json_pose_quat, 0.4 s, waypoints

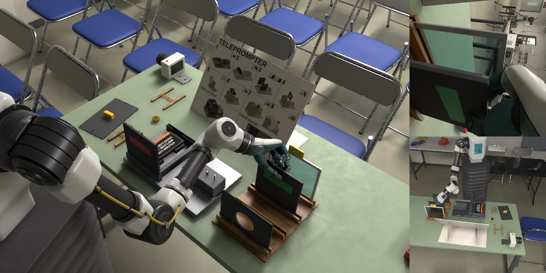R 466 -527 152, -28 -73 -62, 94 -34 -3, 8, tips 16 33 124, 24 55 126, 6 56 126, -10 40 66, -22 39 59. Base. Camera -355 -638 1067, 66 28 -69, 40 -92 0
{"arm": {"position": [0.466, -0.527, 0.152], "rotation": [0.241, 0.732, 0.523, -0.363], "gripper": 0.008, "thumb": [0.016, 0.033, 0.124], "index": [0.024, 0.055, 0.126], "middle": [0.006, 0.056, 0.126], "ring": [-0.010, 0.040, 0.066], "little": [-0.022, 0.039, 0.059]}, "base": [0.000, 0.000, 0.000]}

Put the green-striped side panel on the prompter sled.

{"arm": {"gripper": 0.000, "thumb": [0.016, 0.048, 0.119], "index": [0.022, 0.045, 0.122], "middle": [0.006, 0.048, 0.122], "ring": [-0.010, 0.040, 0.065], "little": [-0.021, 0.039, 0.058]}}
